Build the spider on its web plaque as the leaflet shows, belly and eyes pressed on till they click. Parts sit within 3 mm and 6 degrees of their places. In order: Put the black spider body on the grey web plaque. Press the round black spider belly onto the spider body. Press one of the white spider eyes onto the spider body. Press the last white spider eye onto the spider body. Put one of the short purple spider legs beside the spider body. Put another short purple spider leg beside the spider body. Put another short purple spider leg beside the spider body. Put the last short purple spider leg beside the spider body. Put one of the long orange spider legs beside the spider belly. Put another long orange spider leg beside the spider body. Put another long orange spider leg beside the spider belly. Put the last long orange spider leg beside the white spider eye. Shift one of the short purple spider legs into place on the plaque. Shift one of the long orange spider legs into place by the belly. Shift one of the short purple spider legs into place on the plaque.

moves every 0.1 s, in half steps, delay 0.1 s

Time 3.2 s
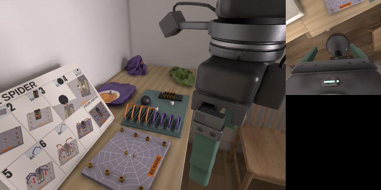C529 R526547289500600500563500578110e596445247

hold
B502497503
B506489510
R501500502 B512477519
B518466528
B523458536
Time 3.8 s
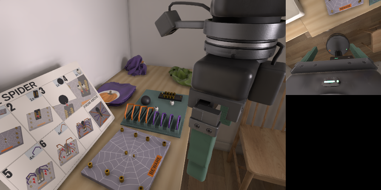C529 R525547293500600500559500581110e598445256

B527452543
B530447547
B531445549
B531445548
B530448546
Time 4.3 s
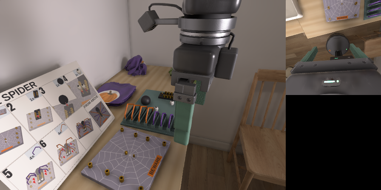C529 R520547308500600500544500590110e598445284

B527453542
B522460536
B517468528
B512478519
B506490509
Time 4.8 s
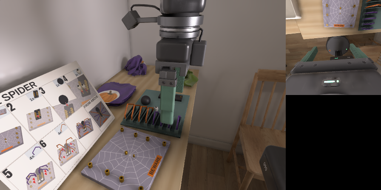C529 R515547318500600500533500595110e596445302

hold
hold
hold
hold
hold
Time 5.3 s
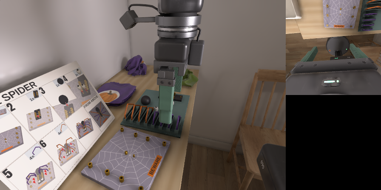C529 R515547318500600500532500595110e595445304

R500504500
R502516499e500516500
R502530499e503534501
R503542501e500544500
R501550502e496542500
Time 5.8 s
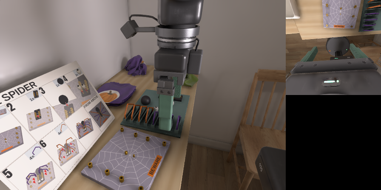C529 R515553318500600500532500595110e595450304

R500548500e496542500
R500544500e498542501
R502540499e500542500
R503538501e502540499
R503540501e500540500
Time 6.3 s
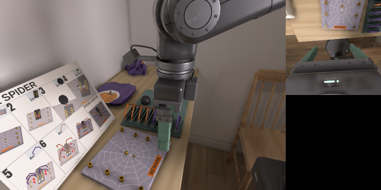C529 R515566318500600500532500595110e594462304

R501538502e500540500
R500538500e500540500
R500538500e500540500
R502536499e503540501
R502526499e507540500
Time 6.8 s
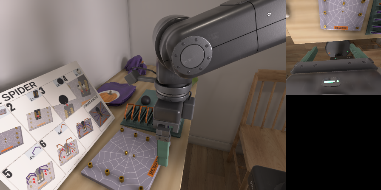C529 R515576318500600500532500595110e594473304

hold
hold
hold
hold
R501502502
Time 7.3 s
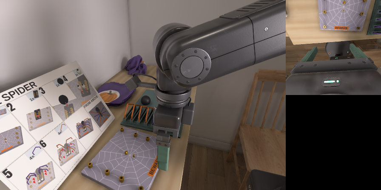C529 R515578318500600500532500595110e595476304

hold
R501500506500506500500
R502498515500514500500
R504496530500528500500
R504496544499542498500
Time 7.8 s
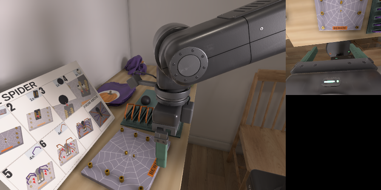C529 R515577321500600500539500592110e595476304

R503496558501554497500
R501494566501562497500
R500494572502566499500
R498496573502566499500
R497498575502566499500
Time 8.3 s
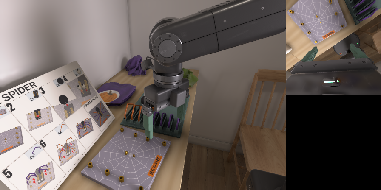C529 R515576340502600499585499553110e590476308

R497498578502566499470
R496500581502566499500
R497502583502566499500
R501504585502566499500
R502506587502566499500
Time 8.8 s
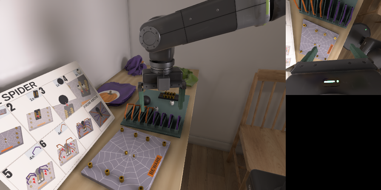C529 R514576360503600499600497499104e584478314

R504508590503566501500
R505510592503566501500
R508512594503566501500
R510514598502566499500
R515516602502566499500
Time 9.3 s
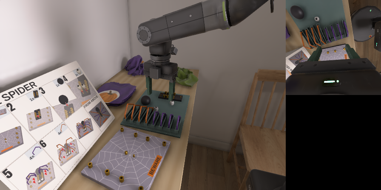C529 R515579385502600498580498440080e575482325

R519518602503566501500
R525520603503566501500
R530520605503566501500
R534522607503566501500
R539524607503566501500
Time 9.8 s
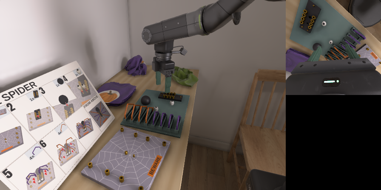C529 R522586417501600498523498403080e568491346

R544526604503564501500
R548530599503560501500
R542536582503550501500
R532542560503538501500
R519542533502522499500
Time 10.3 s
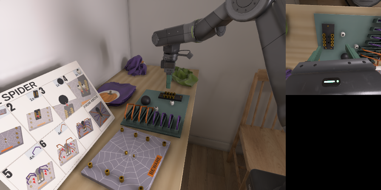C529 R532594440500600499475499403080e568500361

R509536516502510499500
R504524502
R503512498
R501504497
hold
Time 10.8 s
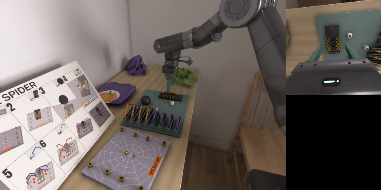C529 R534602444500600500468500405080e567504366

hold
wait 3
R501496495
hold
R502496496
hold
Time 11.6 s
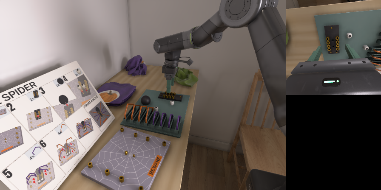C529 R534601443500600500468500405080e567504365

hold
R501498497
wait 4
R503504498
R503510498
R504520500
R504530500
R503536498
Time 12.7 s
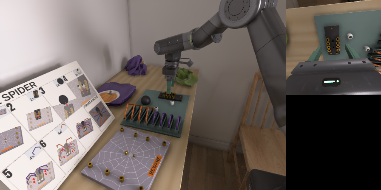C529 R535604443500600500468500405080e567505366

R501534497
R501532497
R501528497
R502518496
R502508499
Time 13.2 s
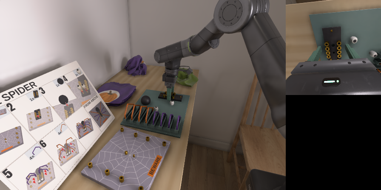C529 R535614443500600500468500405080e565508369

hold
hold
R501498497500500500460
R501498497500500500460
R501498497501500502460
hold
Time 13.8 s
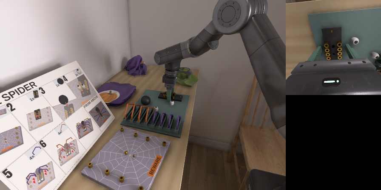C529 R535615444500600500468500405080e565508370

hold
R501498497500500500478
hold
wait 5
R502488499
R502474499
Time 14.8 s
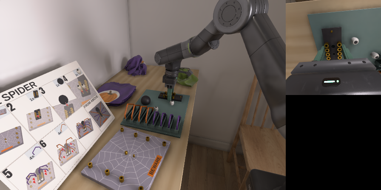C529 R535614443499600500468500405053e565508369

R501450497
R501426497
R498412492503496501500
R492410486508488502500
R482424469517470506500
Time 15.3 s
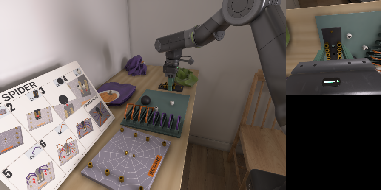C529 R535598443499600502470501405053e568503365

R472444451528454512500
R461464432537440511500
R455478422540430509500
R450488413537422504500
R449494407531420498500
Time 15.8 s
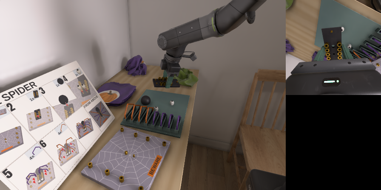C529 R525587427483595526520530407053e575488343

R449498403526420492500
R448498398520418486500
R449494396518418483500
R449490396517418481500
R452488396518418483500
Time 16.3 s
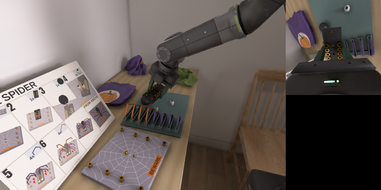C529 R509585397470591528584539463053e579481325

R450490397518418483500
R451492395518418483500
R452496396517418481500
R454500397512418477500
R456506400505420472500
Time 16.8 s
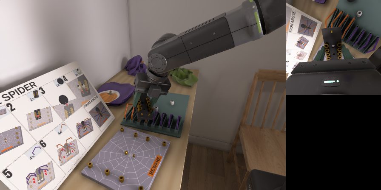C529 R496584369469593518589522540053e579479316

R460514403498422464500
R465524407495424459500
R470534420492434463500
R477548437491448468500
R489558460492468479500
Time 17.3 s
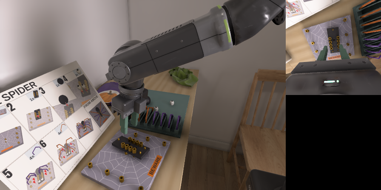C529 R487591348492600503554502584039e566484314

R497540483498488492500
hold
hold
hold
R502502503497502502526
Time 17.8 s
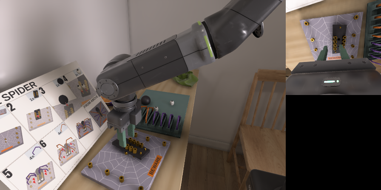C529 R486597344498600501546500589039e558487314

R505504509493504504500
R509508516488506507500
R512510521483508510500
R512512525481510511500
R511512524481510511500
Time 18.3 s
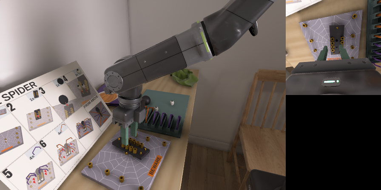C529 R488600349491599489550514585039e559488319

R510508517486508508500
R506504510491504505500
R504502502497502502500
R503500501
R502498499
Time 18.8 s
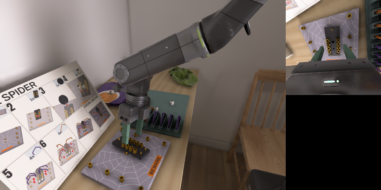C529 R489602351487597481553523582065e560488322

hold
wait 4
R503500501
hold
R501500502
hold
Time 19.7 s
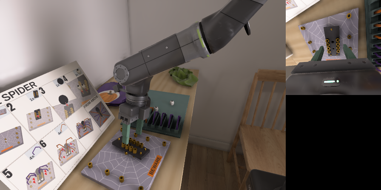C529 R489602352487597482553523582065e560488323

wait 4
R502498499
hold
hold
R501504497
R500510496499500498500
R498518492
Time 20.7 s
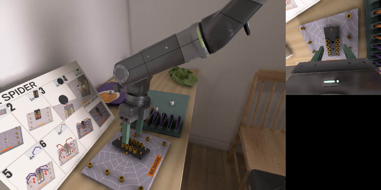C529 R489602352487597482553523582065e559488323

R498524492
R498528492
R499526494
R500518496
R501510497
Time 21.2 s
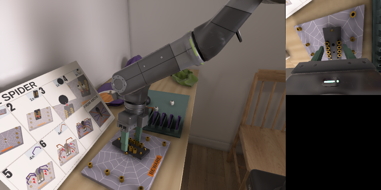C529 R488609350488597481553523582065e555491323

hold
hold
R502498499500500500474
hold
hold
hold
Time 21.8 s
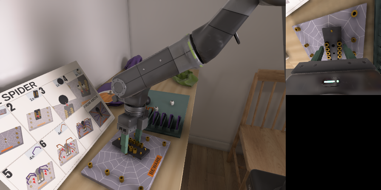C529 R488610350488597481553523582063e554491323

hold
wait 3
R502494499502498499500
R502490499507496496500
R499484494512492493500
R496482489516490491500
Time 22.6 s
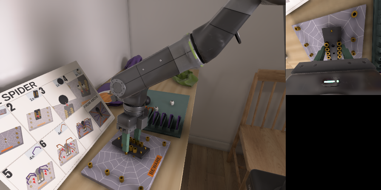C529 R488609349491599485551517584053e555491321

R496488481519488489500
R495496475520488491500
R494500478515490494500
R496500486509494495500
R500498493
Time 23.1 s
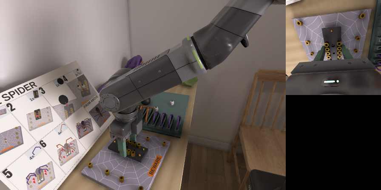C529 R486607344499600499544501590053e553491315

hold
hold
hold
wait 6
R502500499
R500504500
